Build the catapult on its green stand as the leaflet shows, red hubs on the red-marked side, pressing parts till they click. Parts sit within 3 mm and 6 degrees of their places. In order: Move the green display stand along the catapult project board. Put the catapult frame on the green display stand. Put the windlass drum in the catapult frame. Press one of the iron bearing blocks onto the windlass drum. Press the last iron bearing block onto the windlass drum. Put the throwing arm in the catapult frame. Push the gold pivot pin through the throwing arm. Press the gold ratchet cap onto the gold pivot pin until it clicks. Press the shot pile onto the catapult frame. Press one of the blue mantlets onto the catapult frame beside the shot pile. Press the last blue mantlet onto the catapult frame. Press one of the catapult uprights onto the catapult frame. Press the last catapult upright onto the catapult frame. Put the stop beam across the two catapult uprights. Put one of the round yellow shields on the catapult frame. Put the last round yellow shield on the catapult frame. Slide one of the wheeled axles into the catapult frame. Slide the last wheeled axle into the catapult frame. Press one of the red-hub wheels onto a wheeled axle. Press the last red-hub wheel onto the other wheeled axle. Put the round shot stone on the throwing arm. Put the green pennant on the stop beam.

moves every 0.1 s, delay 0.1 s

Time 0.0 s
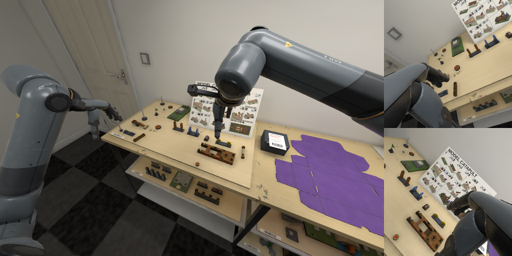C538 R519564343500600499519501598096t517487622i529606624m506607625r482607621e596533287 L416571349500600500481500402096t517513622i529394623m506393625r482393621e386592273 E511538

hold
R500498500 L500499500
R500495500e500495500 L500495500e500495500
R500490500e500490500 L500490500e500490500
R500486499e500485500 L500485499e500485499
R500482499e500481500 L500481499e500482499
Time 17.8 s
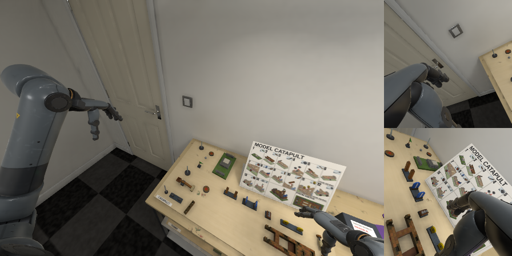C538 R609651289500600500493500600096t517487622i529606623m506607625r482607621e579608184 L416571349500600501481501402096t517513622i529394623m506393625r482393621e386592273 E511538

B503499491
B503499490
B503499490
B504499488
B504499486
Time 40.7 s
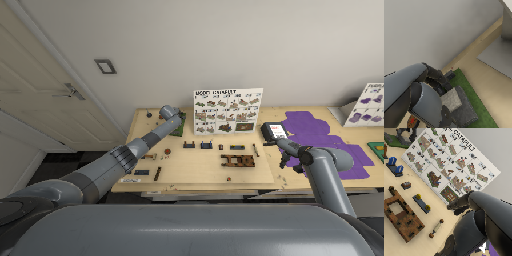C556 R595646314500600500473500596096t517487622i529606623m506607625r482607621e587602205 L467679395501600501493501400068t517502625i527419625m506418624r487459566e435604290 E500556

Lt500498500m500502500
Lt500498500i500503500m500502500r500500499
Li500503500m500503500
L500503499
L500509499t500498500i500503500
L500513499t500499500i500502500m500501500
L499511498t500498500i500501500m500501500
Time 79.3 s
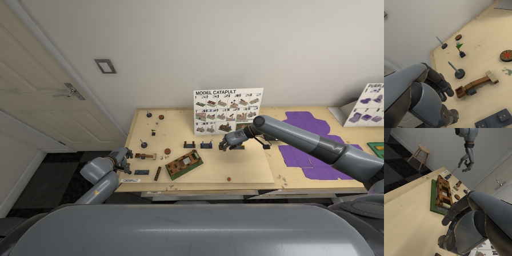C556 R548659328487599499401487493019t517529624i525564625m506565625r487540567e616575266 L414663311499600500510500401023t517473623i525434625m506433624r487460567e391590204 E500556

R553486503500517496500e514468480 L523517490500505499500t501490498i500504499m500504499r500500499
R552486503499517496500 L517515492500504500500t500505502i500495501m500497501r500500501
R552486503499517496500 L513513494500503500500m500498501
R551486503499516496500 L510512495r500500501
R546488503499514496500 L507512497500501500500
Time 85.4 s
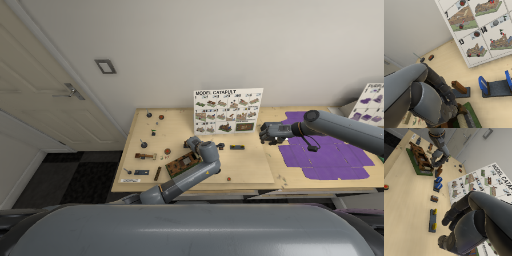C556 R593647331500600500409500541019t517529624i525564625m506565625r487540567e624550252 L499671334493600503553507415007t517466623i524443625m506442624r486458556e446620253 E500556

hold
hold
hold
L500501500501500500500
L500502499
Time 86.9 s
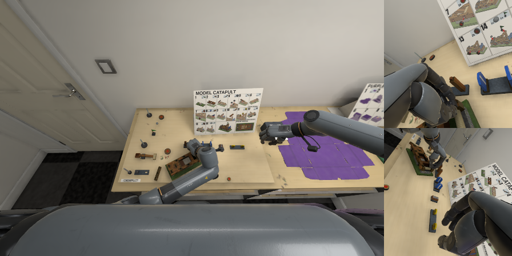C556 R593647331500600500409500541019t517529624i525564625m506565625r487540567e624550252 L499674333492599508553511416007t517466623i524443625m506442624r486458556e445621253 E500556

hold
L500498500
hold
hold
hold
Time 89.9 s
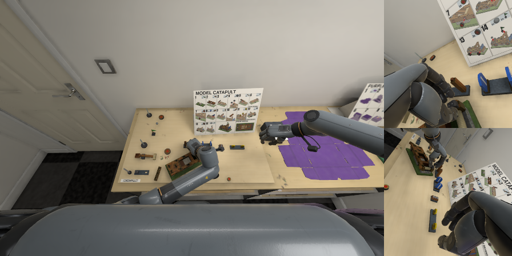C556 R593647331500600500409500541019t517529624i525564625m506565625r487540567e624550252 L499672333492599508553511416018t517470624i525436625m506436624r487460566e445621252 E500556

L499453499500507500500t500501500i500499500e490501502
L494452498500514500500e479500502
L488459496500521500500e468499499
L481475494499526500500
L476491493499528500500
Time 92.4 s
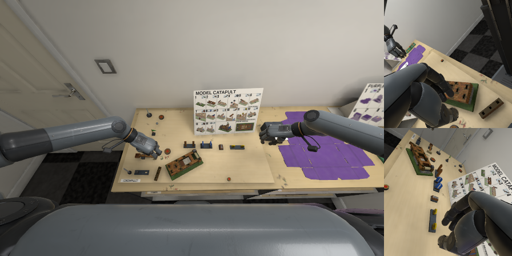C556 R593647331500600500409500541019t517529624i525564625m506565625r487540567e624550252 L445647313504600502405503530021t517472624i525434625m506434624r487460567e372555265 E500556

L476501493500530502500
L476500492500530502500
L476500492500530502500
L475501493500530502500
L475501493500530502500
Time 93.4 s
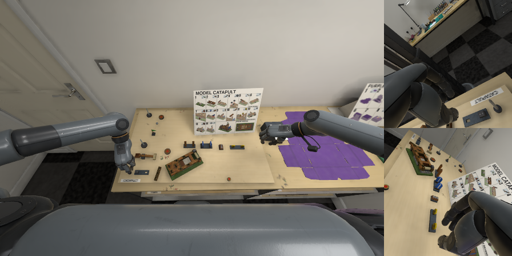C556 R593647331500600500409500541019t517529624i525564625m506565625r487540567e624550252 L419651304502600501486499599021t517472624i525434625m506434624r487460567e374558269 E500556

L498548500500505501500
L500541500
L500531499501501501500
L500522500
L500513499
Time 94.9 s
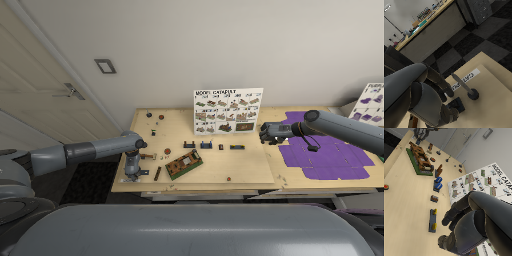C556 R593647331500600500409500541019t517529624i525564625m506565625r487540567e624550252 L416683303499600500497500600021t517472624i525434625m506434624r487460567e382578274 E500556

hold
hold
Lt500497500i500504500m500502500
Lt500495500i499506500m500504500
Lt500495500i499506500
Lt500495500i499506500m500504501
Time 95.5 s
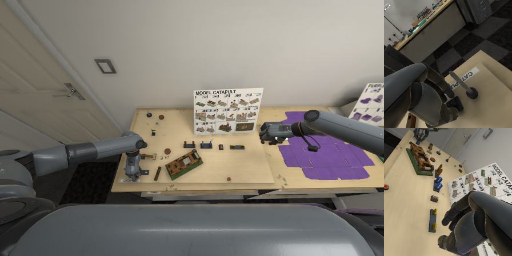C556 R593647331500600500409500541019t517529624i525564625m506565625r487540567e624550252 L416684303499600500497500600016t517470624i525438625m506436624r487460567e382578274 E500556

L500500500499500500500t500496500i499506500m500504501
Lt500501500i500501499m500505500
L500500500m500506499
L500497500t501493498i500506498m500503498
L500492500t501484496i499509498m500504498r500500498
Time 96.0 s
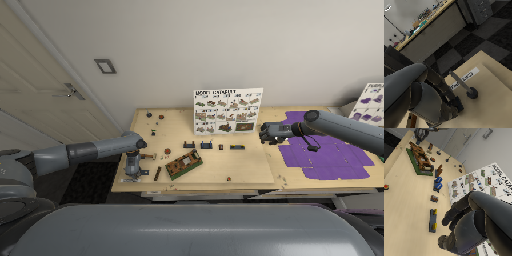C556 R593647331500600500409500541019t517529624i525564625m506565625r487540567e624550252 L416684303499600500497500600011t517469624i525441625m506442625r487460567e383578274 E500556

L499488500t502477492i499512496m500506496r500500497
L500486500t502477492i499512496m500508496
L500491500t503479492r500500497
L500497500i499513496r500500497
Li499513495r500500497
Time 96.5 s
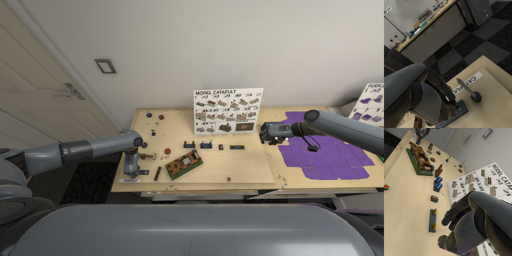C556 R593647331500600500409500541019t517529624i525564625m506565625r487540567e624550252 L416678303499600500497500600008t516466624i524443625m506441624r487460563e381575274 E500556

hold
L500498500r500500497
L500489500
L502480500
L514477502500497500500t504480493r500499498e497487504
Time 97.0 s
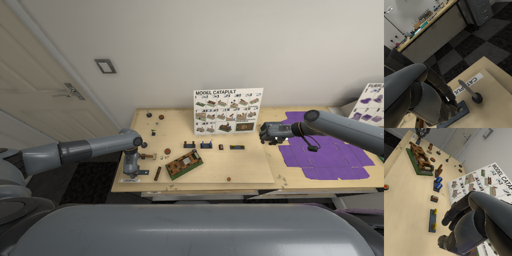C556 R593647331500600500409500541019t517529624i525564625m506565625r487540567e624550252 L416676303499600500497500600007t516466623i524443625m506441624r487460559e380574273 E500556

L529479505500494500500e503495509
L542487508499492500500e510507513
L549496509499491500500i499513495r500498499
L552499511499491500500
L552499510499491501500
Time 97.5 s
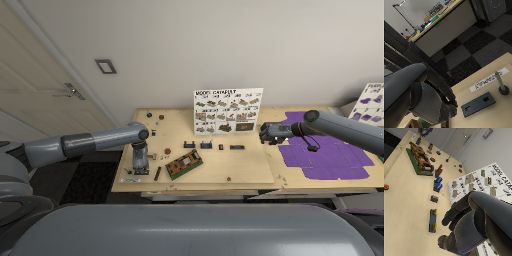C556 R593647331500600500409500541019t517529624i525564625m506565625r487540567e624550252 L433668307499600499485501599007t516466623i524443625m506441624r487459557e383574278 E500556

L553500509500491500500
L552500509500490500500
L552500509500490500500
L552499510500491500500e528512517
L552499510500491499500e530511517
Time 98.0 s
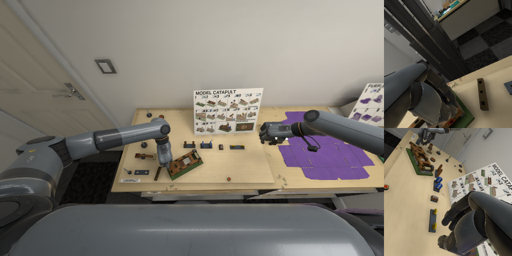C556 R593647331500600500409500541019t517529624i525564625m506565625r487540567e624550252 L462668312498600498468502595007t516466623i524443625m506441624r486457556e397585288 E500556

L552500510500491499500e532511515
L552500509500491500500
L551500509500491500500
L545500508500492499500
L538500507500493499500
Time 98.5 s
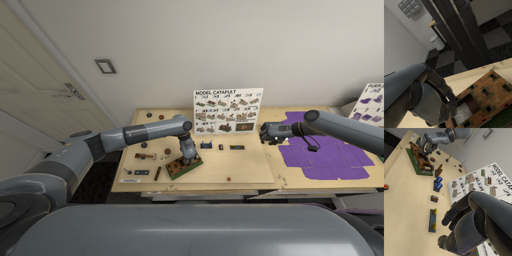C556 R593647331500600500409500541019t517529624i525564625m506565625r487540567e624550252 L491668318498600496452502588007t516466623i524443625m506441624r486457556e416590296 E500556

L529502506500494500500
L521504504500496500500
L511507502
L504509501501499499500t504480493i499514494m500508497
L501507500
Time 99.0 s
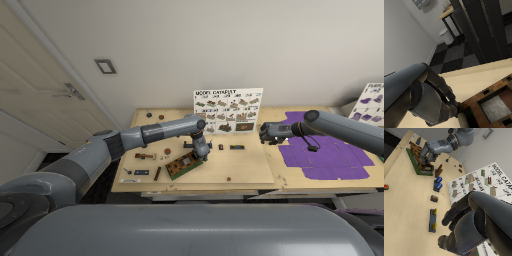C556 R593647331500600500409500541019t517529624i525564625m506565625r487540567e624550252 L505670321499600495444503583007t516466623i524443625m506441624r486457556e428593299 E500556

hold
hold
hold
L499501500499499498500
L498502500498499497500
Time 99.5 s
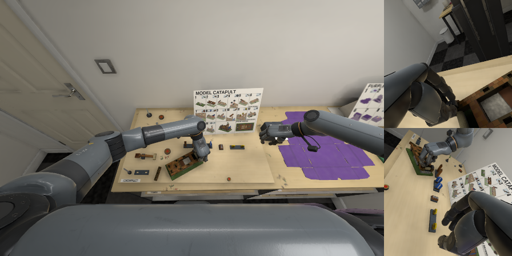C556 R593647331500600500409500541019t517529624i525564625m506565625r487540567e624550252 L505672321500600496444503583007t516466623i524443625m506441625r486457556e428594298 E500556

L499503500499499498500
L500504500
L500504499
L500504499
L500504500
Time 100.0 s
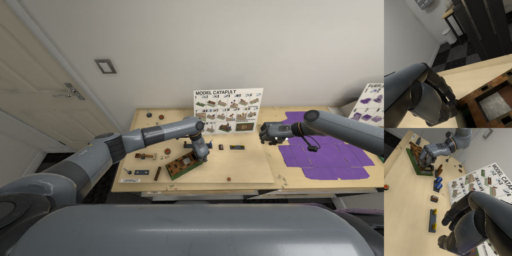C556 R593647331500600500409500541019t517529624i525564625m506565625r487540567e624550252 L505674321502600495443506582007t516466623i524443625m506441625r486457556e428595297 E500556

L500505500
hold
hold
L500501500
L500498500
L500498500
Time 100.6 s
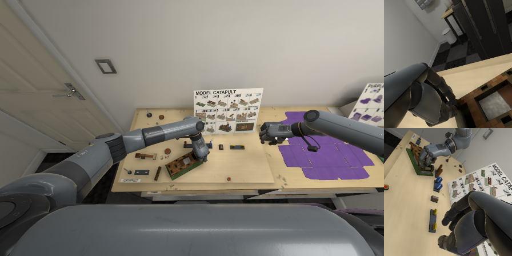C556 R593647331500600500409500541019t517529624i525564625m506565625r487540567e624550252 L505674321502600495443506582007t517466624i524443625m506442625r486457556e428595297 E500556

hold
hold
L500500499
L500502500t503485496i499511496m500505498
L500502500t501495499i500504499m500502499
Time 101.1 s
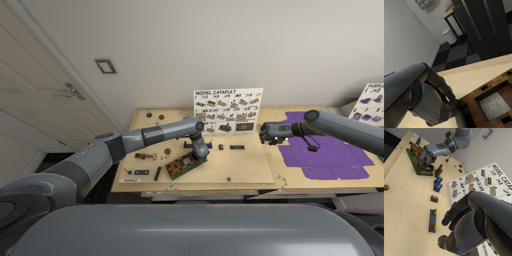C556 R593647331500600500409500541019t517529624i525564625m506565625r487540567e624550252 L505674321502600495443506582007t517466624i524443625m506441625r486457556e428595297 E500556

Lt500501500i500499500m500499500
Li500499500
Lt500501500i500498500m500498500
Lt500502500i500498500m500498500
Lt500504500i501494500m500495500r500501502
Lm500497500r500501505
Lt500501500r500503506
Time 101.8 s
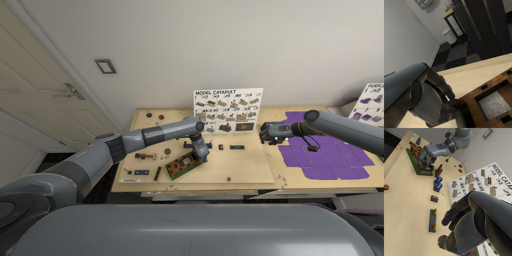C556 R593647331500600500409500541019t517529624i525564625m506565625r487540567e624550252 L505674321502600495443506582015t516470624i525439625m506438625r486458557e428595297 E500556

Li500499500r500502506
Lr500501505
Lr500500504
hold
hold
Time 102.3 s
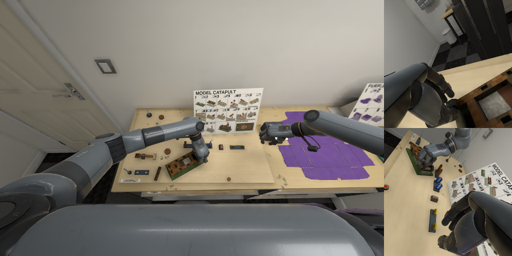C556 R593647331500600500409500541019t517529624i525564625m506565625r487540567e624550252 L505674321502600495443506582019t516471624i525435625m506436625r487460565e428595297 E500556

L499489500500499500500
L496480500500497500500t500501500i500499500m500498500e485492503
L486482501500488500500
L475489503500479500500
L469496503500474500500
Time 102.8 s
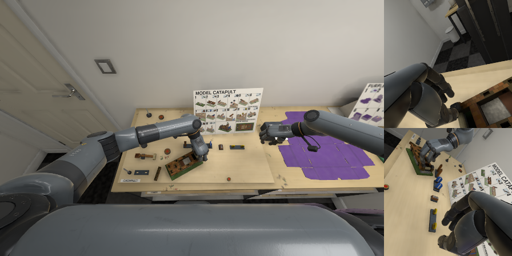C556 R593647331500600500409500541019t517529624i525564625m506565625r487540567e624550252 L502668321502600495436505577021t516472624i525435625m506435625r487460566e421593297 E500556

L468500502500472500500
L468501503500471500500
L469501503501472501500
L469502503501472501500
L469502503500472500500
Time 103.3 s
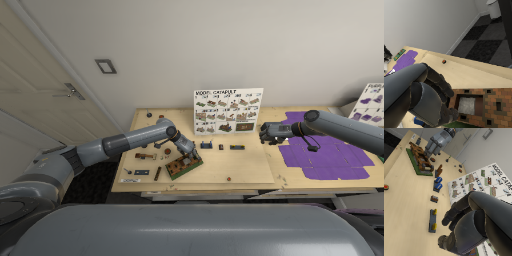C556 R593647331500600500409500541019t517529624i525564625m506565625r487540567e624550252 L486667323504600498406504534021t516472624i525434625m506434625r487460566e398592282 E500556

L468502502500472500500
L468502503500472501500
L469501503500472501500
L469501503500472501500
L469502503500472501500
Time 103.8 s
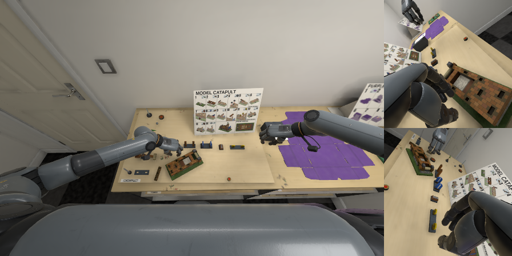C556 R593647331500600500409500541019t517529624i525564625m506565625r487540567e624550252 L468668324503600500402503481021t516472624i525434625m506434625r487460566e384588264 E500556

L468502503500471501500
L468502503500471501500
L468502503500472501500
L469502503500472501500
L469502503500471501500
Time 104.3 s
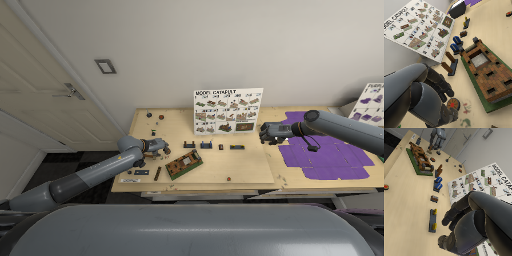C556 R593647331500600500409500541019t517529624i525564625m506565625r487540567e624550252 L451668326502600501426502433021t516472624i525434625m506434625r487460566e381590244 E500556

L468502503500471501500
L468503503500471502500
L468503503499472502500
L469503503499473501500
L474504502499476501500
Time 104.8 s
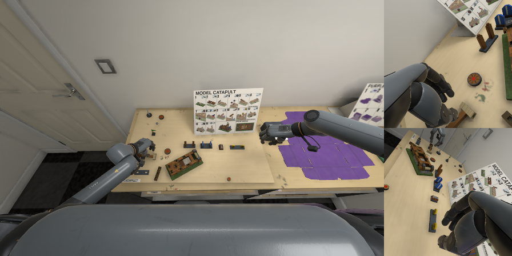C556 R593647331500600500409500541019t517529624i525564625m506565625r487540567e624550252 L434669328501600501470501405021t516472624i525434625m506434625r487460566e389599225 E500556

L480505501499481501500
L487509501500488501500
L493512501500493501500
L497509500
hold
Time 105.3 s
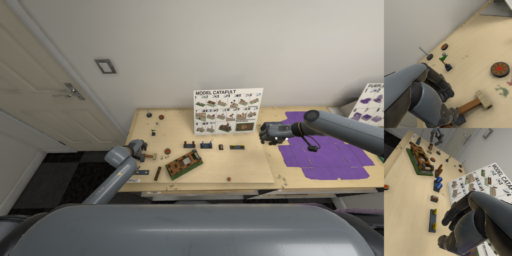C556 R593647331500600500409500541019t517529624i525564625m506565625r487540567e624550252 L424673328500600500500500400021t516472624i525434625m506434625r487460566e399605220 E500556

hold
hold
L501508499501499500500
L502515499
L501516498501499500500
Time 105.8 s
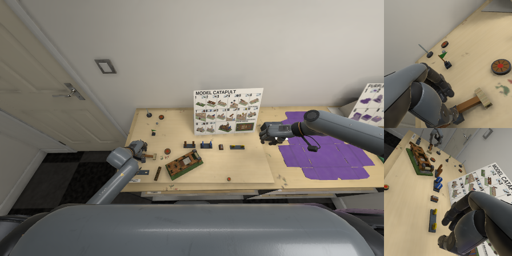C556 R593647331500600500409500541019t517529624i525564625m506565625r487540567e624550252 L424676328500600501502501400021t516472624i525434625m506434625r487460566e400606219 E500556

L500513499
L500510500
L500507500
L500504500
hold
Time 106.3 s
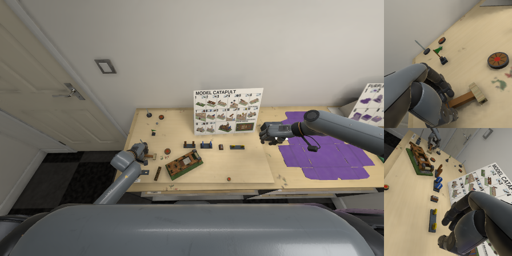C556 R593647331500600500409500541019t517529624i525564625m506565625r487540567e624550252 L424682328500600502502502400021t516472624i525434625m506434625r487460566e404608219 E500556

hold
Lt500496500i500505500m500504500
Lt500493500i499507500m500506500
Li499508499m500506499
Lt500494499i499508499m500502499
Lt501498499i500503499m500502499
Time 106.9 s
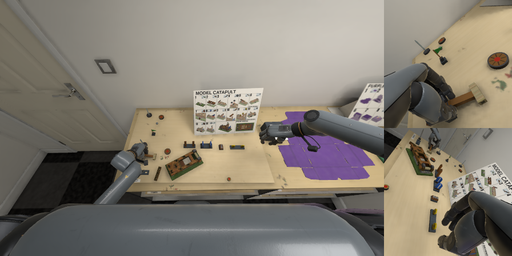C556 R593647331500600500409500541019t517529624i525564625m506565625r487540567e624550252 L424681328500600502502502400011t516467624i525441625m506438625r487460566e404608219 E500556

Lt502491497i500505498m500504498r500500499
Lt502484495i499507497m500508497r500500497
Lt503480493i499510496m500509496
L500499500r500500497
L500497500i499511496r500500497
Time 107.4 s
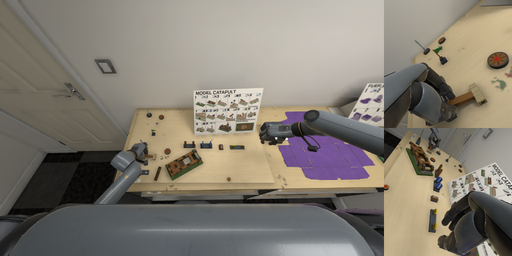C556 R593647331500600500409500541019t517529624i525564625m506565625r487540567e624550252 L424682328500600502502502400007t516465623i524442625m506441624r487460564e404608219 E500556

L500494500r500500497
L500491500r500500497
L500490500
L500494500t502481493r500499497
hold
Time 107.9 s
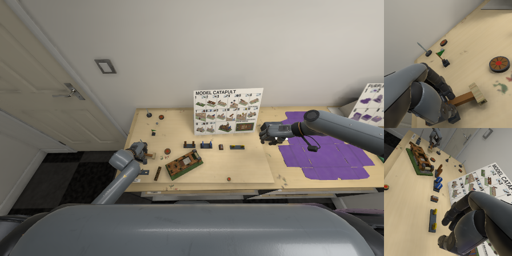C556 R593647331500600500409500541019t517529624i525564625m506565625r487540567e624550252 L424678328500600502502502400007t516465623i524442625m506441624r487460560e403608219 E500556

hold
Lr500499499
hold
L500494500
L500483500500501500500r500499499
L503475500500506500500
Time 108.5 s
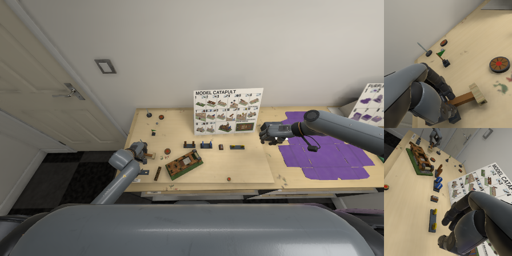C556 R593647331500600500409500541019t517529624i525564625m506565625r487540567e624550252 L424677328500600502502502400007t516465623i524442625m506441624r487458557e402607219 E500556

L508472499500514499500
L515477498500520499500
L522489498500525499500
L526497498500528499500
L527499498500529499500
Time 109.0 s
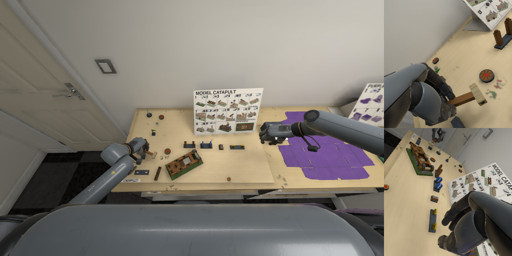C556 R593647331500600500409500541019t517529624i525564625m506565625r487540567e624550252 L431665327501600502474502404007t516465623i524442625m506441624r486457556e389598223 E500556

L527499498500529499500
L527500497500529499500
L526500497499528499500
L526499497499528499500
L527499498500529499500
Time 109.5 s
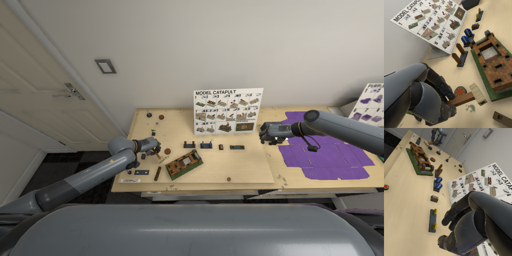C556 R593647331500600500409500541019t517529624i525564625m506565625r487540567e624550252 L445665326502600501428502431007t516465623i524442625m506441624r486457556e378586242 E500556

L527500498500529499500
L526499498499528499500
L527499497499528499500
L528499497499529499500
L528499498499529499500
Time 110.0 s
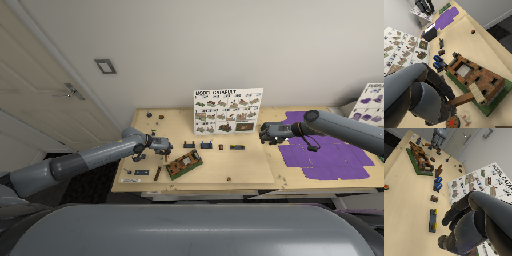C556 R593647331500600500409500541019t517529624i525564625m506565625r487540567e624550252 L459665324502600499403502477007t516465623i524442625m506441624r486457556e379582262 E500556

L527499498499529500500
L527500497499528500500
L527499498500528500500
L527499497500528500500
L527499497499528500500
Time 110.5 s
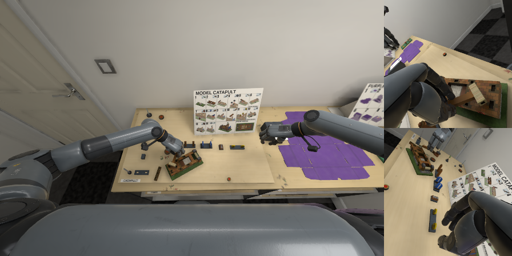C556 R593647331500600500409500541019t517529624i525564625m506565625r487540567e624550252 L474665323502600497405502531007t516465623i524442625m506441624r486457556e391587279 E500556

L526500497499528500500
L525500498500526500500
L522500498500523500500
L517501498500518500500
L513502498500514500500
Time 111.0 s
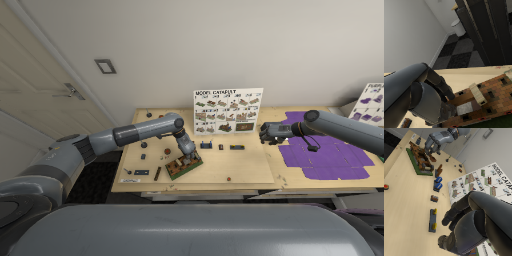C556 R593647331500600500409500541019t517529624i525564625m506565625r487540567e624550251 L488665322500600496432503574007t516465623i524442625m506441624r486457556e409590293 E500556

L509505498500509501500
L504509499500505501500
L501508500
L500504500t504482494
hold
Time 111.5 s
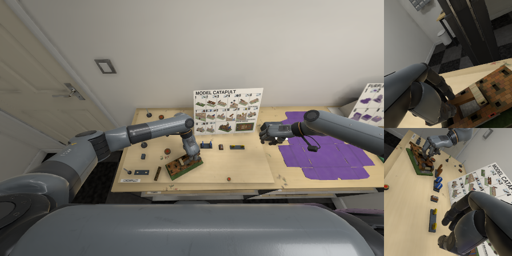C556 R593647331500600500409500541019t517529624i525564625m506565625r487540567e624550252 L492669321498600496445503583007t516465623i524442625m506441624r486457556e417591297 E500556

hold
hold
L499501502494501496500
L498502504488501493500
L498503503491501495500
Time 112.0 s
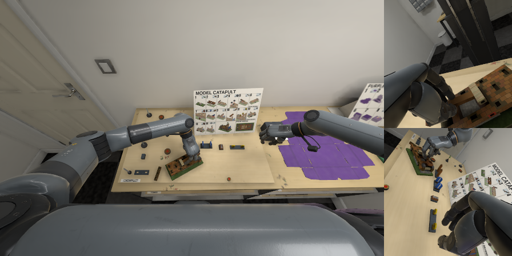C556 R593647331500600500409500541019t517529624i525564625m506565625r487540567e624550252 L492669322501600492445507583007t517465623i524442625m506441624r486457556e418592297 E500556

L500503501
L499502501
L499500502
L499501501503500502500
L501502498507500504500
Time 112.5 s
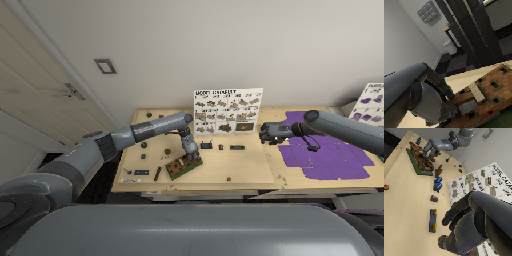C556 R593647331500600500409500541019t517529624i525564625m506565625r487540567e624550252 L491670322505599484447516583007t517465623i524442625m506441624r486457556e421592297 E500556

L501503497508500505500t502482493
L502503497507500504500
L501503498505500502500
L500504498
L500505498
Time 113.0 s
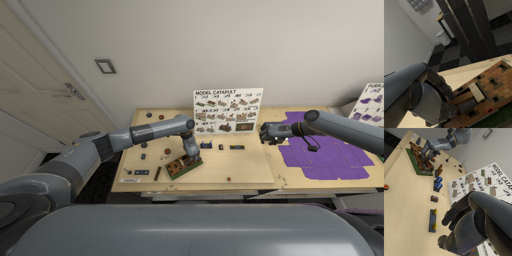C556 R593647331500600500409500541019t517529624i525564625m506565625r487540567e624550252 L492672322498600496446502584007t517465623i524442625m506441624r486457556e419592297 E500556

L501505499
L500504500
L499503499
hold
hold
